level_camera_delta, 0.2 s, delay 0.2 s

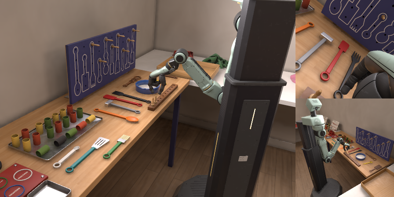R 85 645 1513, 0 100 0, -91 0 42, 12, tips 19 34 148, 21 78 150, 8 52 89, -13 48 80. Base. Camera 744, 2 42 91, 100 -5 0

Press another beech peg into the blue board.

R499529499500500500501t500500501i500500501m500500499r500500500 B500500500
